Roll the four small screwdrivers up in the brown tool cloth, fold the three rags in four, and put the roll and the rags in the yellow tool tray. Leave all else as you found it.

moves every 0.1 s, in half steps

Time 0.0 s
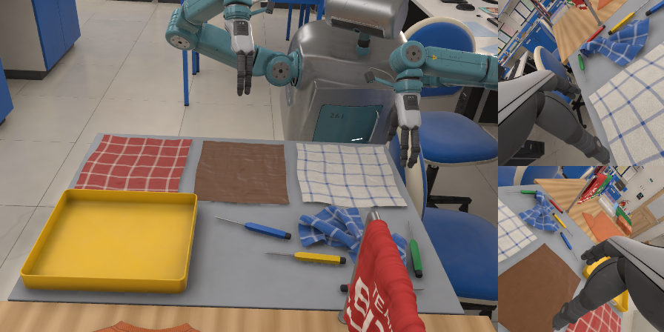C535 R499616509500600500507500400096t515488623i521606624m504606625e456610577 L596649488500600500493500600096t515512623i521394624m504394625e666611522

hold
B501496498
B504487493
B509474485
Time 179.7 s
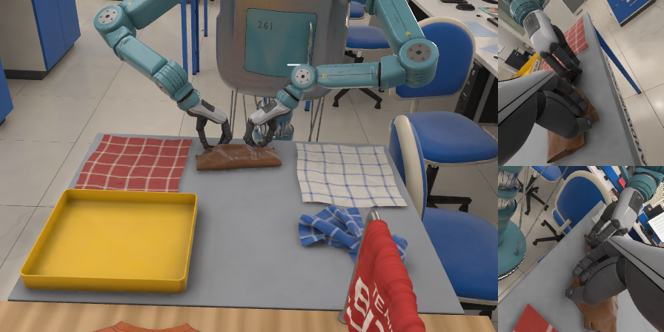C535 R480670520502600495600498502020t515527625i521563626m504563626e408609571 L513671524498600495594503533009t516462621i521439623m504436624e607606520

Rt500507500i500494500m500494500 Lt500494499i500505499m500504500
R502506500i500494500m500494500 Lm500503500
Rt500507499i500493499m500494499 L502502500t500497500i500503500m500503500
Rt500508499i500493499m500494499 Lt500497500i500503500m500503500
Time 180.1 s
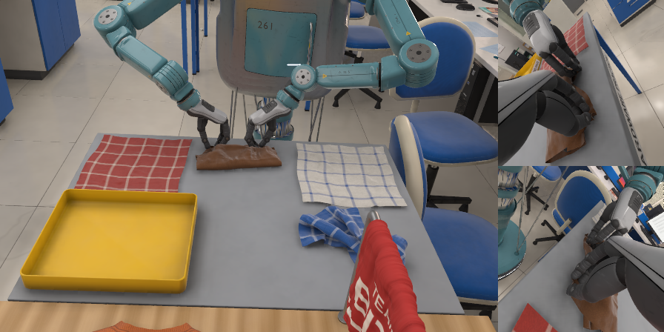C535 R480670520502600494600498502008t515532625i521555625m504556625e408609570 L513671524498600495594503533001t516457621i521443623m504440624e607606520

Rt500508499i500494500m500495500 Lt500496499i500503499m500503499
Ri500496500m500495500 Lt500496499i500504499m500504500
Rt500506499i500495499m500495500 Lt501496499i500504499m500503500
Rt500506500i500495499m500495500
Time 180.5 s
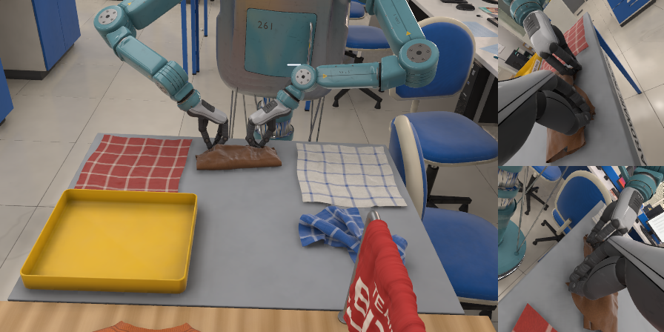C535 R480670520502600494600498502000t515537625i522551626m504550626e408609570 L513671524498600495594504533000t516456621i521444623m504444624e607606520

Rt500506500 Lt501495498i500505499m500502499
Rt500507500
Rt500507499 Lm500502500
Rt501512496i499494497m500497498 Lt500496499
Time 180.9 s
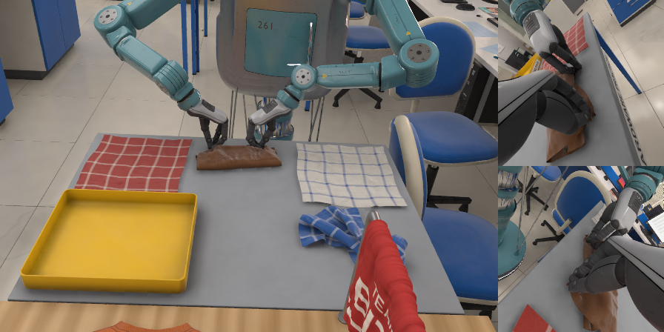C535 R481670520502600495600498502000t514538626i522548625m504548626e408609570 L513671524498600495594504533000t516455620i521446623m504445623e607606520

Rt502517493i498491496m500495497
Rt502520492i498489495m500493496 Lt501495499i499504499m500502500
Rt503518493m500494497 Lm500502499
Ri498489495 Lt501494498i500505498
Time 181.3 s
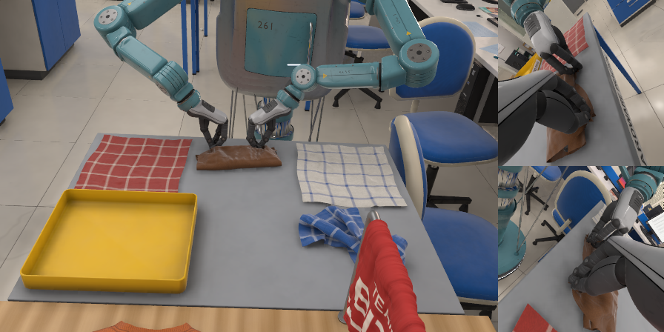C535 R480670520502600494600498502000t513543624i523546624m503545625e408609570 L513671524498600495594503533000t515455621i521446624m504446624e607606520

Li500506498m500502499
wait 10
R500496500 L500496500
R500490500 L500490500
R500484500 L500484500m500502499
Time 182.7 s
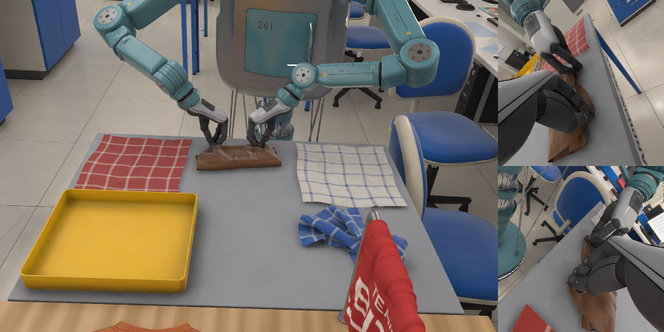C535 R481669520502600495600498502000t514544624i523546624m503545624e408608570 L513670524498600495594503533000t515454621i521446624m504446624e607605520

R500482500 L500482500
R500482500 L500482500t502494498
R500484500 L500482498e498484492
hold
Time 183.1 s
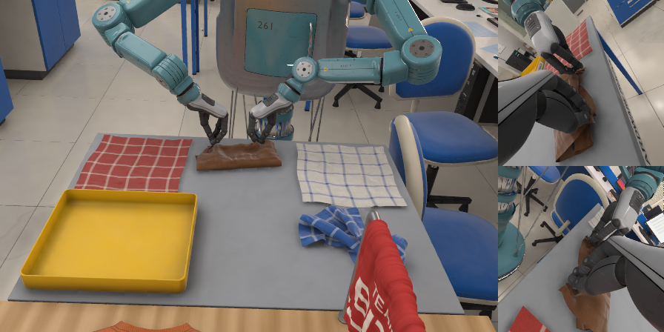C535 R480666521502600495600498502000t514544624i523546624m503545624e407607570 L513666524498600495594503533000t515454621i521446624m504446623e607603519

Rt501499501i498503501m501505501
Rt501499500i498504501
L500500500
Rt502505498i498497498m500500499
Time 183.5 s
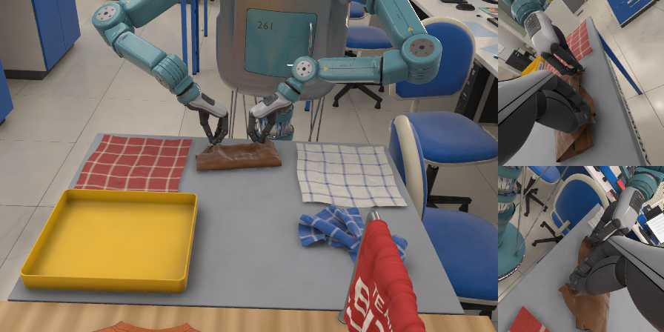C535 R480666520502600495600498502000t514543624i522551626m504549625e407607570 L513666524498600495594503533000t515454621i521446624m504446623e607602519

Rt502506498
Rt501504499i499497499m500500499
Ri500498499m500501500
R498496500t501502499i500498500 L500498500
R496490499t501495500i501505501m500507501 L500492500
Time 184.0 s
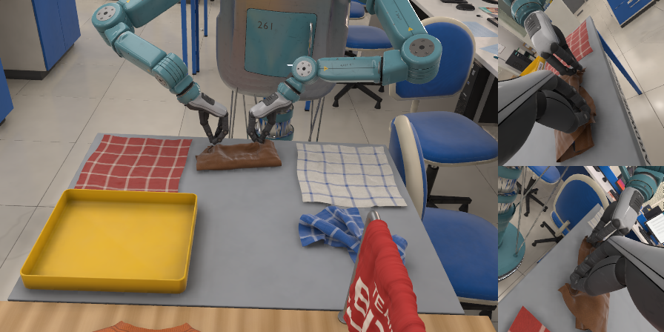C535 R480665521502600495600498502000t514543624i521552626m504550625e407607570 L513666524498600495594503533000t515454621i521446624m504446623e607602519

R491484498498502500500t501485500i501514500m499514501 L500486498498502500500
R489480498498504500500t501481500m499518501 L499480496496504501500
R485478499496504501500i500514499m500513500 L499476496496504501500
R483476497496504499500t500493500 L499474496496504499500
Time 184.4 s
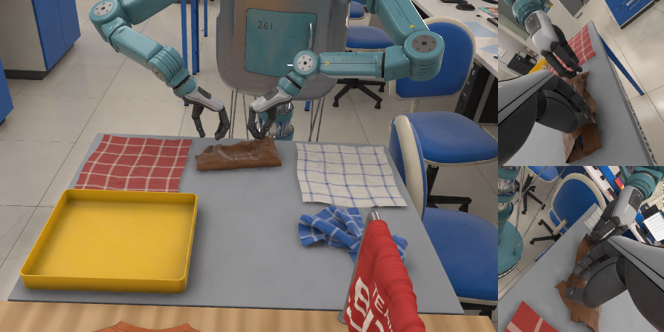C535 R478661520502600492600498500027t515525624i522567625m503568625e405604572 L513661523498600493595504530000t515454621i521446624m504446623e607600518

R483478495496504499500i499504500m501502500 L499474494498504498500
R482480491496504499500 L497474493500504500500
R481482487496504501500 L498474488500504500500
R480484481498504500500i500499500 L500476488500506500500
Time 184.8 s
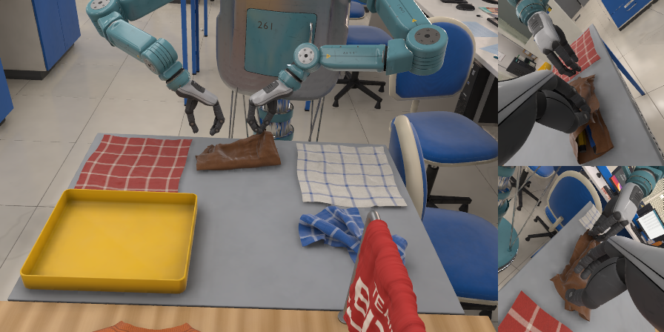C535 R474656518502599489600498497030t515524624i521569625m504569625e403602574 L513655521498600492596504527000t515454621i521446624m504446623e607596516

R481486477498506498500 L499478486
R483488475496506499500 L499480484500504500500
R483492477496504501500 L499482486500504500500
R486494478498504500500 L500486488500504500500
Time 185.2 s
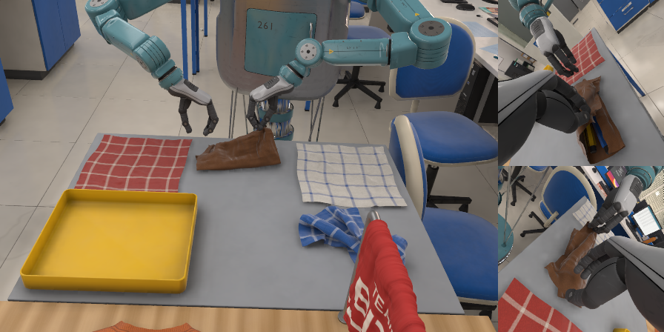C535 R470654512502599487600497493030t515524624i521569625m504569625e403600574 L513651518498600492597504524000t515454621i521446624m504446623e608591515

R490496481 L500490490
R493498485498502500500 L500494492500502500500e499482496
R494500491 L501496494e499484496
Le500494498
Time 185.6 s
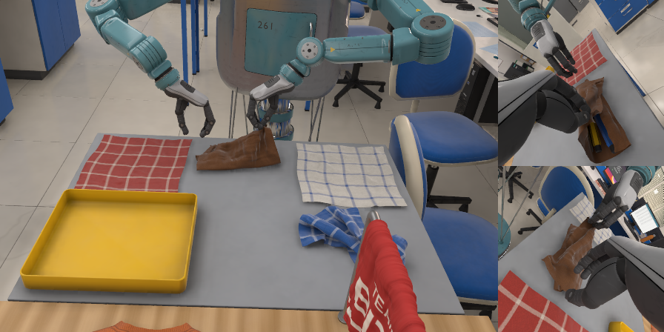C535 R469654510502599486600497492030t515524624i521569625m504569625e403600573 L513650516497600492597504523000t515454621i521446624m504446623e608588514

L500500500
hold
hold
L501496494502502500500
L501490484504502499500
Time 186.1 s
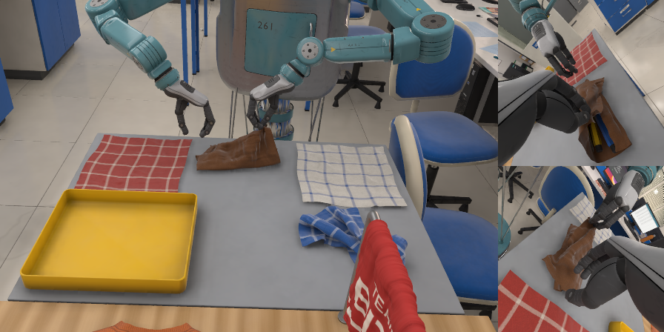C535 R469654510502599486600497492030t515524624i521569625m504569625e403600573 L513649515498600493597504522000t515454621i521446624m504446623e608587514

L501486475504502499500
L502484469506504499500
L503484465508504498500
L504486458508504500500
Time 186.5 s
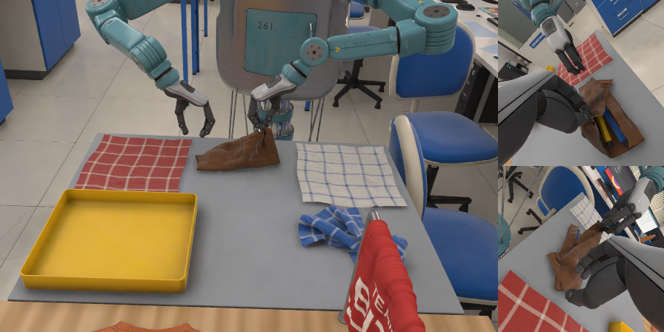C535 R469654510502599486600497492030t515524624i521569625m504569625e403600573 L513646509498600498598502520000t515454621i521446624m504446623e608582513

L504492456508504500500
L506494456506504501500
L506496456506504501500
L507498454506502501500
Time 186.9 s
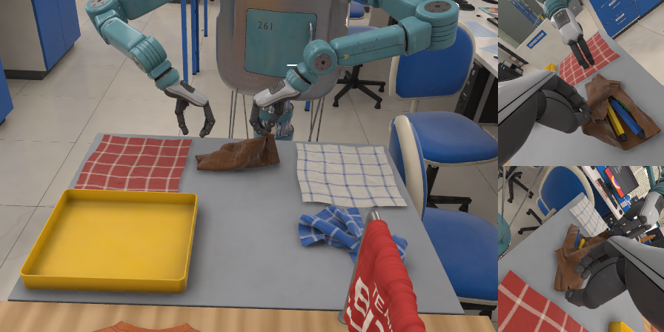C535 R469654510502599486600497492030t515524624i521569625m504569625e403600573 L515645499498600503598502517000t515454621i521446624m504446623e608579513

L508498456506502499500
L510500457506502499500
L511506459506502499500
L511512461506500501500
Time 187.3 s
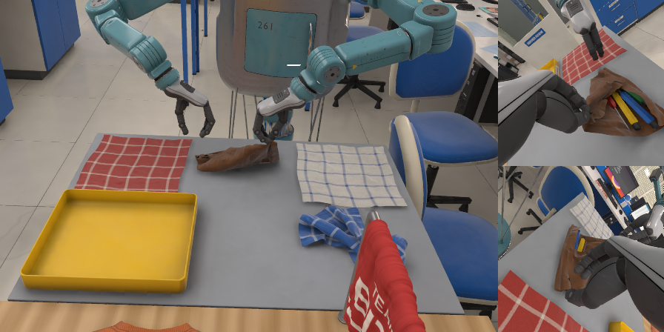C535 R469654510502599486600497492030t515524624i521569625m504569625e403600573 L517646491498600508599500516000t515454621i521446624m504446623e607581513

L510516466506500501500
L510520468506500499500
L509520472504500499500
L508516478502500500500m501502500e492508500
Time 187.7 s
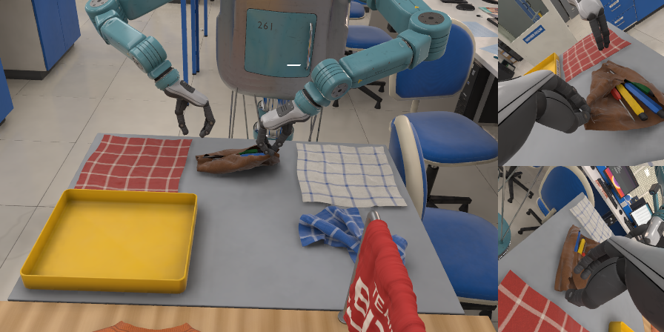C535 R469654510502599486600497492030t515524624i521569625m504569625e403600573 L519650484498599512599500516000t515454621i521446624m504447623e605586513

L505512485502500500500e492504500
L504508489e494504499
L503506495t502493498i499506498m500502499
hold
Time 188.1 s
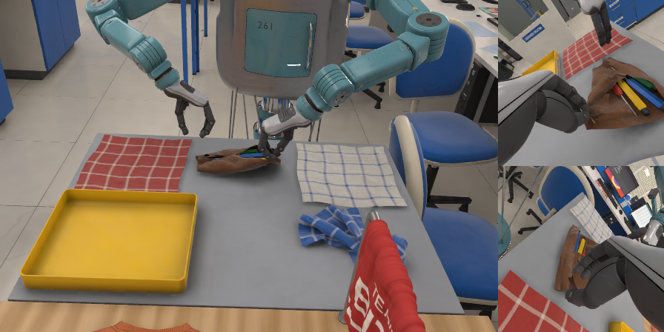C535 R469654510502599486600497492030t515524624i521569625m504569625e403600573 L519651482498599513599500516000t515454621i521446624m504447624e604587513

Li500507498m500503499
Lt502493497
Li500508497m500503499
Lt500503503i500502501m500503501
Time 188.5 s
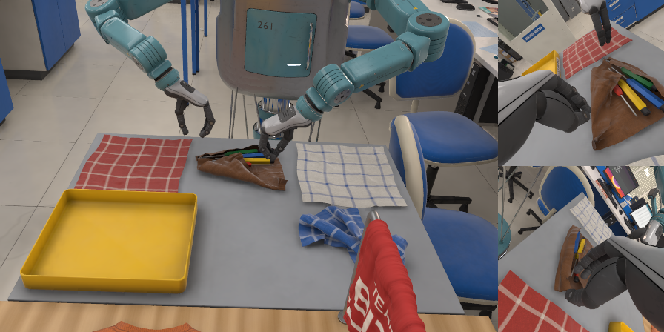C535 R469654510502599486600497492030t515524624i521569625m504569625e403600573 L520651482498599513599500516000t515454622i522446625m504448624e604587513

Lm500502501
Li499504501
R502500498500500498500t500504500i500496500m500496500 Lt500502500i499502500m500498500
R503502493500496492500 Lt500507500i500496500m500493500
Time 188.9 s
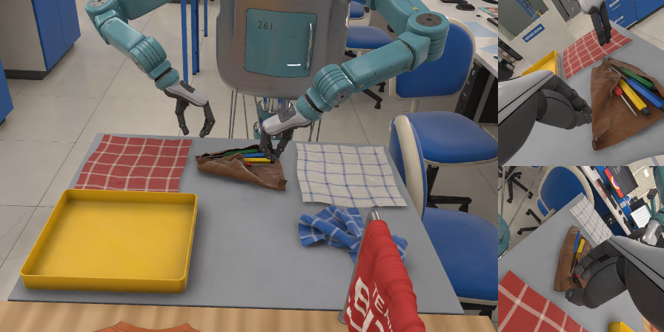C535 R469654509503599486600496492026t515526624i521567625m504567625e403600573 L520651482498599513599500516000t514458624i521447626m504448625e604587513

R506504489500494488500t501500500i500499500m500499500 Lt501514500i500489500m500491499
R509506484499492484500t501505499i500497499m500498499 Lt501516500i500483500m500486500
R511506482501490482500t500502500i500499500m500499500 Li500488499m500488500
R511508482500488480500t500504499i500496499m500498499
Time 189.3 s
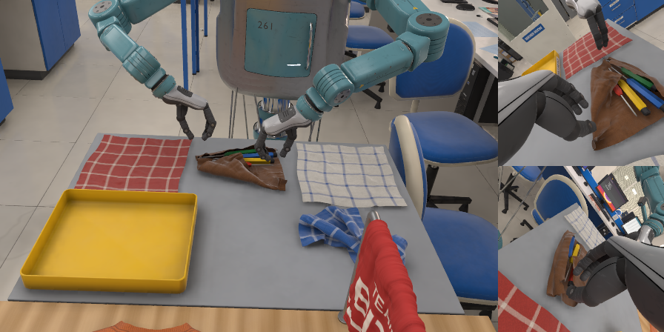C535 R471655506516598487599484499020t515529624i521564625m504565625e405604571 L520651482498599513599500516026t515474624i521432625m504433625e604587513

R513512483500488480500t500508498i500493498m500496499
R513516485500490480500t500499500i500501500m500500501e521520484
R514520487500490480500t500503500i500499500m500499500e521520484
R514522489501490482500t500495502i500505502m500502501
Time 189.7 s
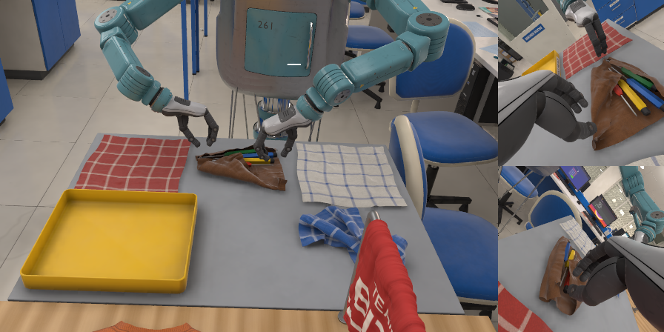C535 R475658503532594489595469507015t515532623i521562624m504563625e410608568 L520651482498599513599500516029t515475624i521431625m504431625e604586513

R515524493501492484500t500497501i500503501m500501500
R517522495502494487500
R518520497500496492500
R520520498499498496500
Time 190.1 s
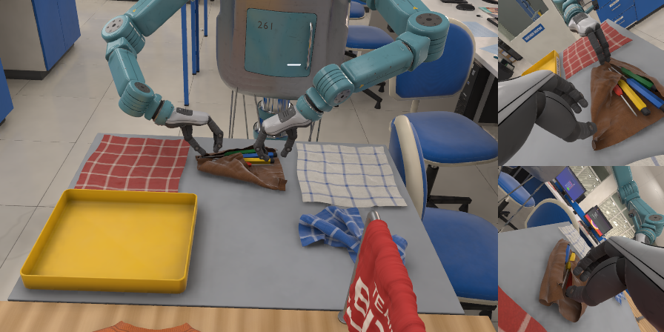C535 R479663502540591491591461511021t515529624i521565625m504565625e415613565 L520651482498599513599500516029t515475624i521431625m504431625e604586513

R522518500
R525514501
R525510501
R527506503
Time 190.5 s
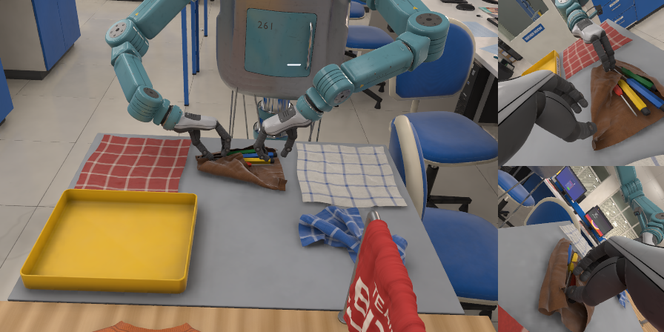C535 R484666502540591491591461511021t515529624i521565625m504565625e417616564 L520651482498599513599500516029t515475624i521431625m504431625e604586513

R527502503
R527500501
R527500501
R527500501
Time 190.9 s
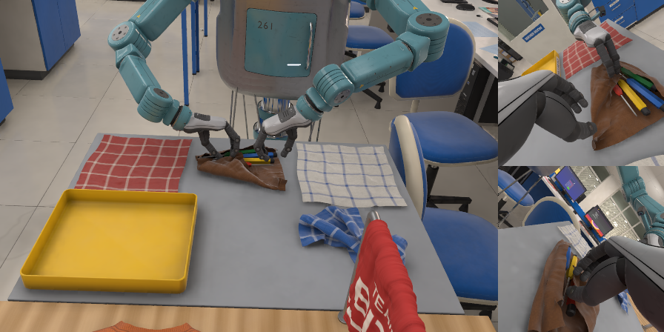C535 R490666503540591491591461511021t515529624i521565625m504565625e419617563 L520651482498599513599500516029t515475624i521431625m504431625e604586513

R523500502
R518500501
R516500499
R512500500
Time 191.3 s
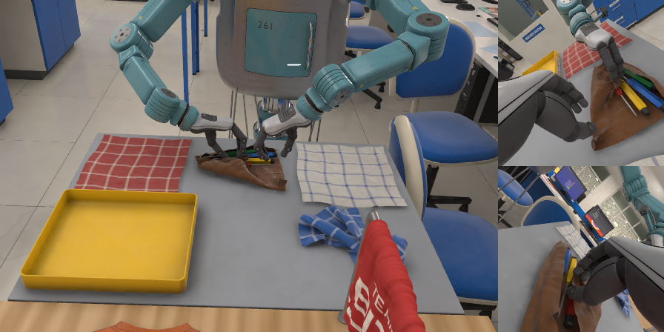C535 R494666503540591491591461511021t515529624i521565625m504565625e421618562 L520651482498599513599500516029t515475624i521431625m504431625e604586513

R508500500
hold
hold
hold
R502494498 L504500501
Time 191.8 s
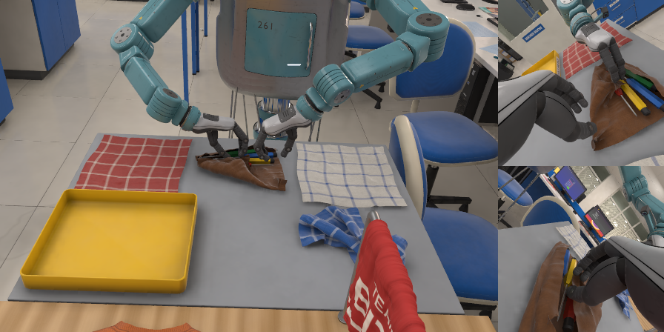C535 R495666503540591491591461511021t515529624i521565625m504565625e421618562 L520651482498599513599500516029t515475624i521431625m504431625e604586513

R504488497 L511500502
R507482495 L515500505498500500500
R509480492 L518500507496500501500
R510484490e503490485 L519500504496500501500
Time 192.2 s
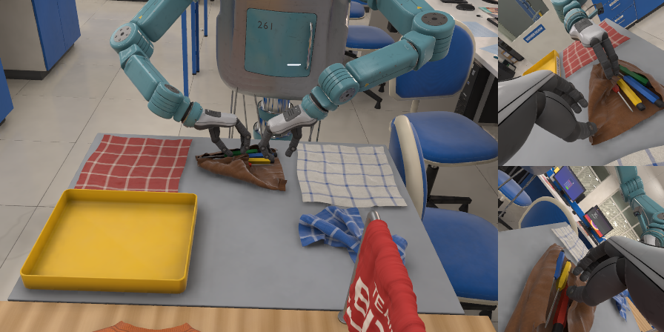C535 R496662502540591491591461511021t515529624i521565625m504565625e421617561 L523651483498599511599500516029t515475624i521431625m504431625e608586514

R514492487 L519500504496500501500
R517498484 L519500502
R521502484 L515500501498500498500
R523506481 L512500500
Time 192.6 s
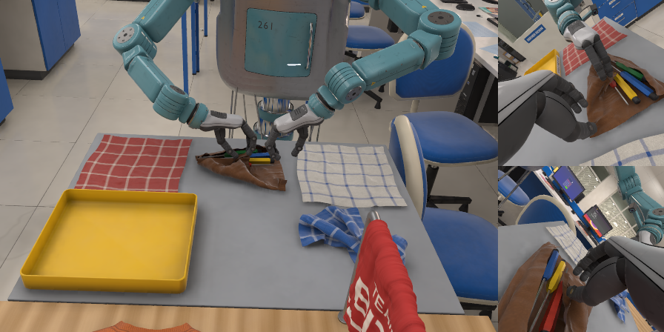C535 R500662498540591491591461511021t515529624i521565625m504565625e424616558 L527651484498600509599500516029t515475624i521431625m504431625e611586515

R519508482 L512500500498500500500
R511512486 L514500499
R504516489 L514500499498500500500
R498522490 L512500500
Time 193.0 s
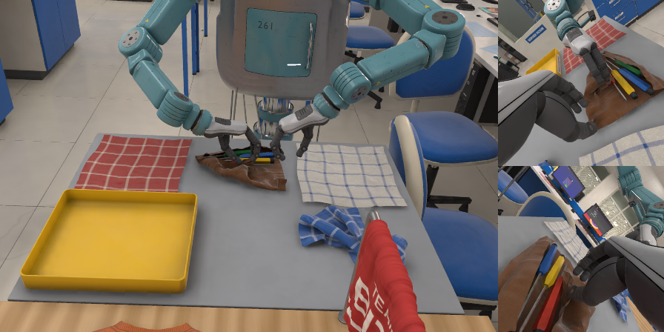C535 R502665495540591491591461511021t515529624i521565625m504565625e428618555 L529651483498600507599501516029t515475624i521431625m504431625e614586516

R498524488 L510500500498500498500
R493518485 L510500500
R490510481 L508500500
R488504478 L506500501
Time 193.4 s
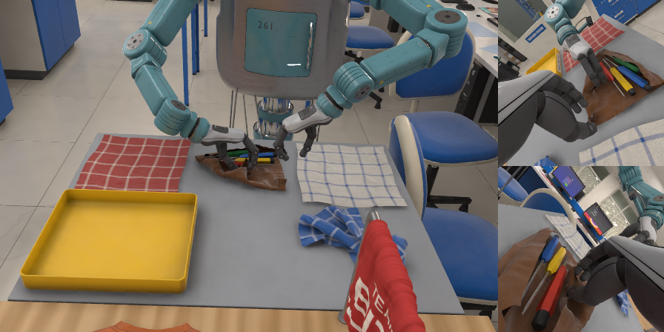C535 R501668492541591491591460511021t515529624i521565625m504565625e431619553 L531651484498600506599500516029t515475624i521431625m504431625e616585517

R486502478 L506500499
R486502478498502502500 L506500499
R486502478496502503500 L504500501498500500500
R484502481494502503500 L502500502
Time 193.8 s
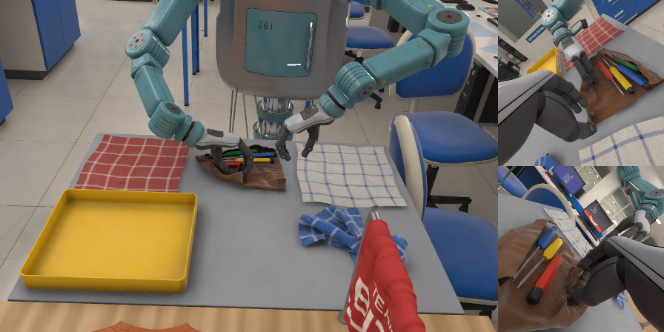C535 R498668487539591489592462511020t515529624i521565625m504565625e434617551 L532651484498600506599501516029t515475624i521431625m504431625e617585517

R484500481493504503500 L504500499498500500500
R486500480493504505500 L504500499498500500500
R486500482493504505500 L502500502496500501500
R489500486493504503500 L502500500
